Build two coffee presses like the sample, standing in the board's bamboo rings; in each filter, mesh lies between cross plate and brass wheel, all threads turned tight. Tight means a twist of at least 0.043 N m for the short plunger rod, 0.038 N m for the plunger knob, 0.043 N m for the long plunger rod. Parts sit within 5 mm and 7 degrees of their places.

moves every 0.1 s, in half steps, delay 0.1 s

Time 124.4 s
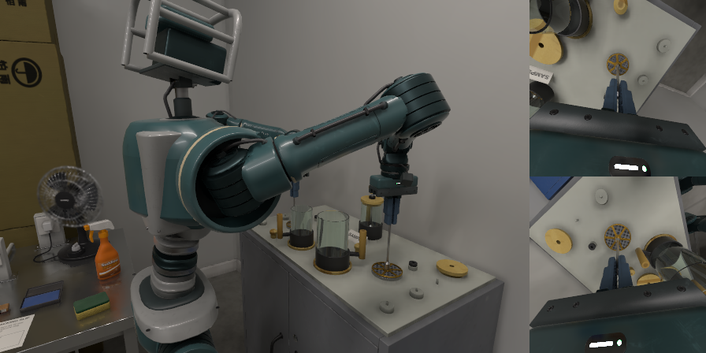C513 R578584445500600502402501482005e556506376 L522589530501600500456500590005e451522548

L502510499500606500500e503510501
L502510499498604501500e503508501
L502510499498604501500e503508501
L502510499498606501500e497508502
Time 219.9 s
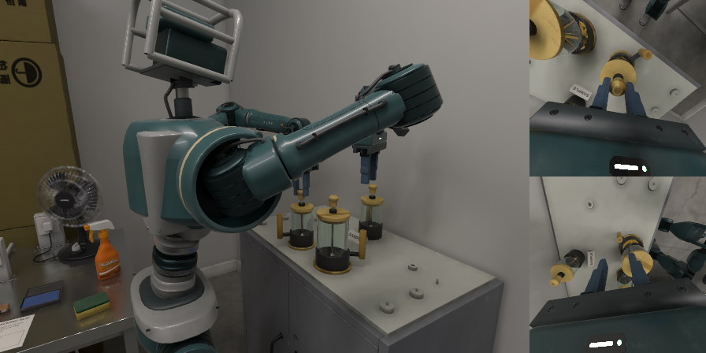C513 R565557453500600501436501423038e554502378 L524576492503599489441510580027e462515542

L500506500500612486500
L500506500501612487500
L501506502501614487500
L499506503501612487500e496514505
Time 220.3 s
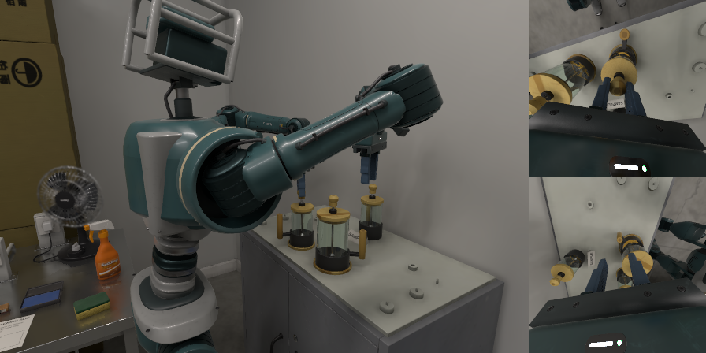C513 R565557453500600501436501423038e554502378 L525576493504599490520509597027e462519543

L499506503504612488500
L501506504504612488500
L502504503504612488500
L504504502505612485500e501510502
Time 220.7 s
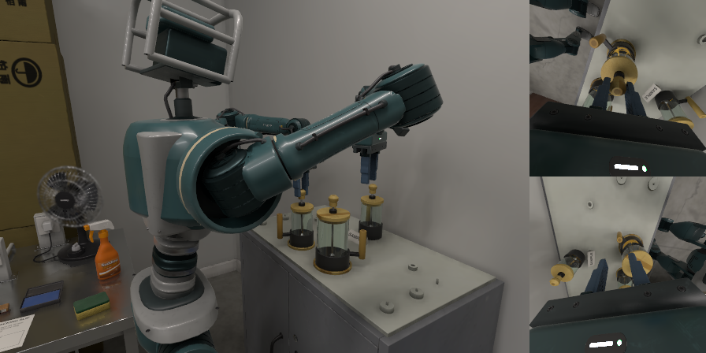C513 R565557453500600501436501423038e554502378 L525577493504599489586502551027e462522543

L504504502505612485500
L506504501505612485500
L506504501505612485500
L506502501503612483500e498506501
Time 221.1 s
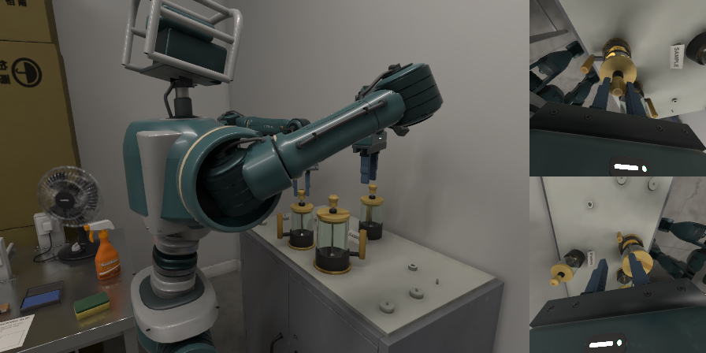C513 R565557453500600501436501423038e554501378 L525577493503599489596494471027e463524543

L506502498502612484500
L505502497502612484500
L505502497502612484500
L504502495499612484500
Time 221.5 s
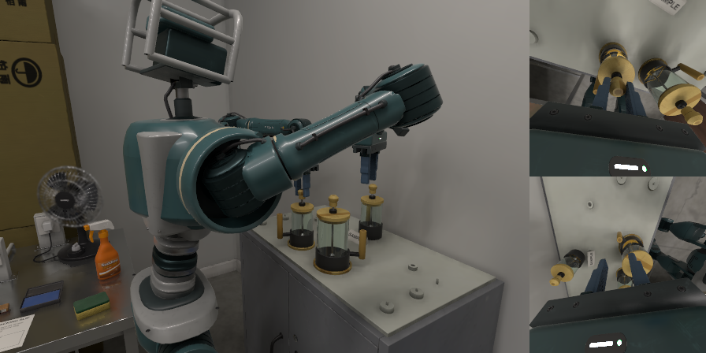C513 R565557453500600501436501423038e554502378 L525577493504599490543490410027e464526543

L503502493500612486500e498506501
L501500494501604487500
L501500497500566493500
L500500500498524497500
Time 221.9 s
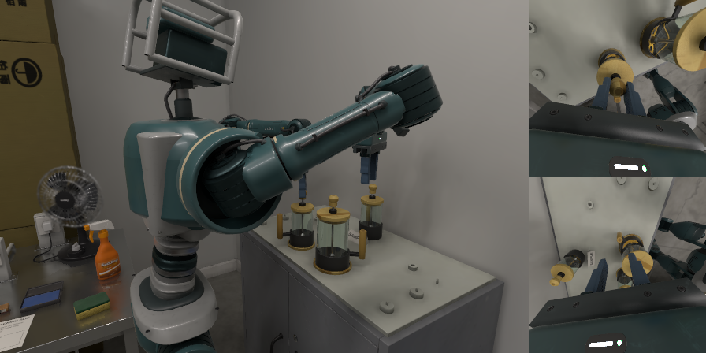C513 R565557453500600501436501423038e554502378 L526577492505599489467491406027e464527543

hold
hold
L502500499500500500510
L502500499500500500509
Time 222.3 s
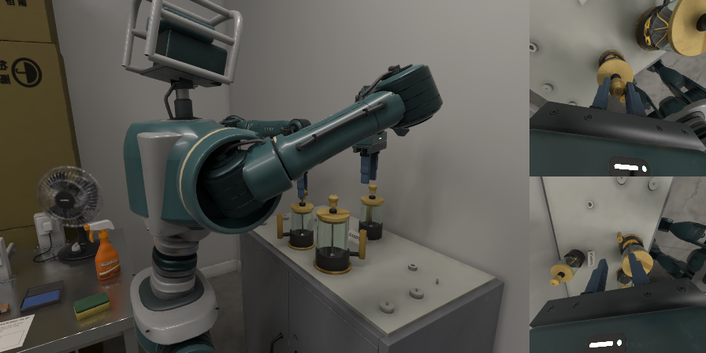C513 R565557453500600501436501423038e554502378 L526577492505599489463491408027e464527543

hold
hold
L500500500500492500500
L498500501499454506500
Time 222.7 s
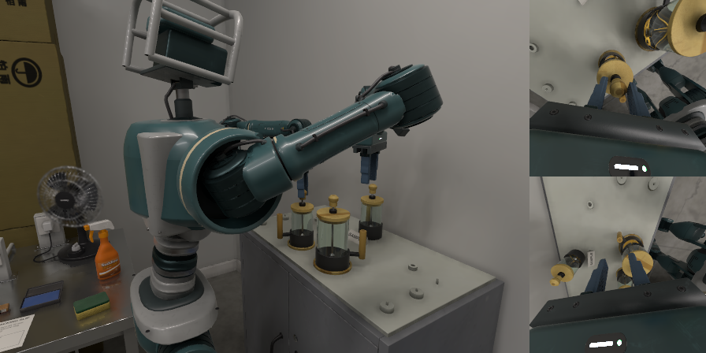C513 R565557453500600501436501423038e554502378 L526577492505599489463491407036e464527544

L499500503497414509500
L501500504496394512500
L499500503496390512500e497486499
L499500503496390512500
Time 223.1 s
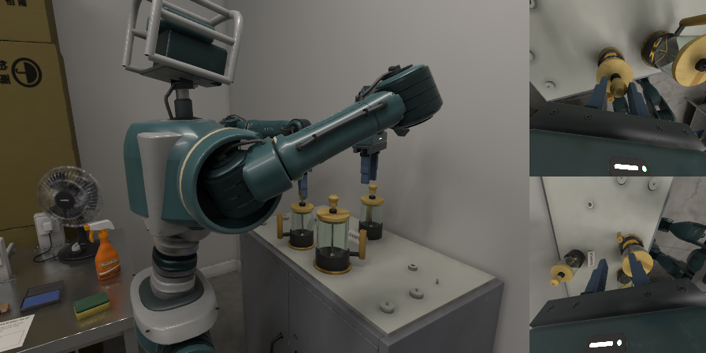C513 R565557453500600501436501423038e554502378 L526577493505599489526488404036e463526544

L499500503496390512500
L497500502494390513500
L497500502496390512500
L498500501496390512500e497484499
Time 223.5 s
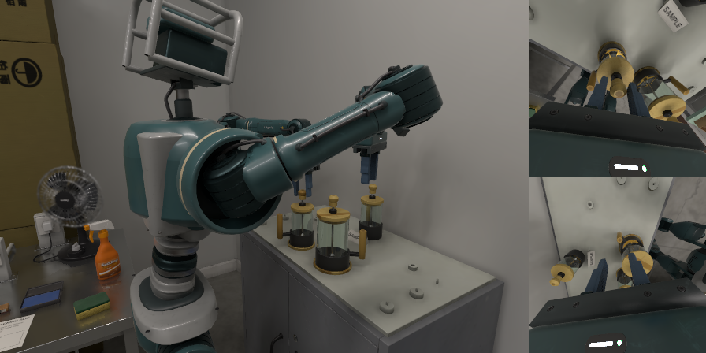C513 R565557453500600501436501423038e554502378 L525577493505599489588491454036e463524544

L497500499496390512500
L497498499496390512500
L497500499497390514500
L497498499496390512500
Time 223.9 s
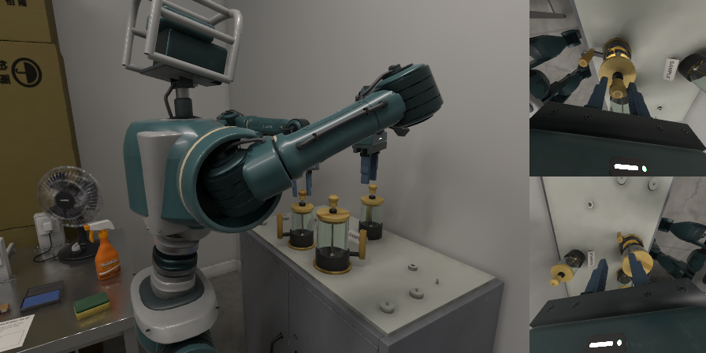C513 R565557453500600501436501423038e554502378 L525577493505599489594499534036e462522543

L497498499496390512500e496482498
L497500499496390512500
L501500497496390512500
L499500496496390512500
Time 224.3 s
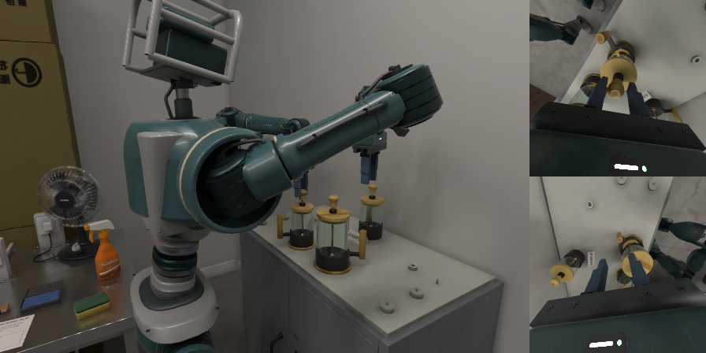C513 R565557453500600501436501423038e554502378 L524577493504599489539508592036e462519543

L501498497496390512500
L501498497496390512500e499480496
L501498497496390512500
L501498497496390512500
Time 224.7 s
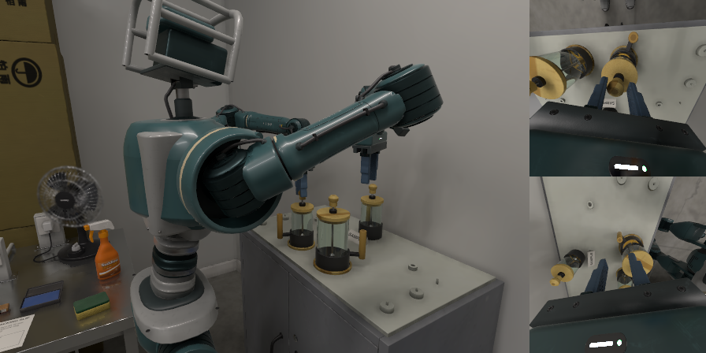C513 R565557453500600501436501423038e554501378 L525576492504599489458512590036e462515542

L501500497496390512500
L502500499496390512500
L504498499496392512500e502478492
L503500501494390513500
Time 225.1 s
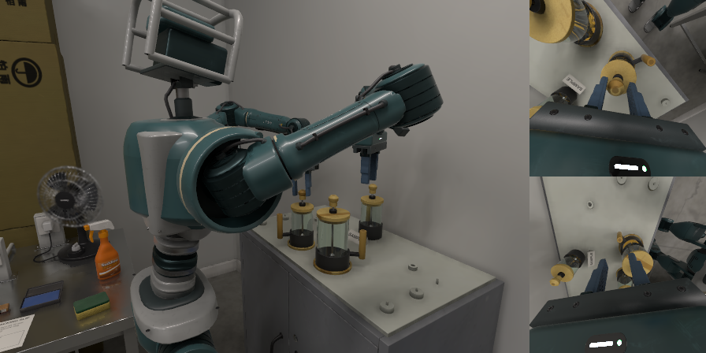C513 R565557453500600501436501423038e554502378 L525576492505599489405508531036e462512541

L503498501496396512500
L503498501498436508500
L500500500499478503500
hold
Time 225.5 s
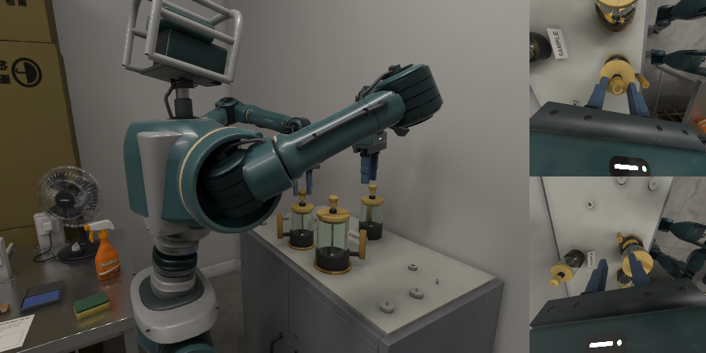C513 R565557453500600501436501423038e554502378 L525576492504599488404501472036e462510540

L500500500500500500465
hold
hold
hold
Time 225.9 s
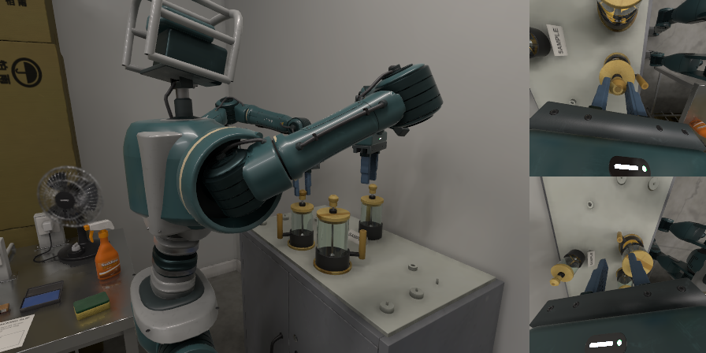C513 R565557453500600501436501423038e554502378 L525576492504599488404501472027e462510540

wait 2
L500502500
L500504500500508500500
L498506501501546494500
L497506499502586489500
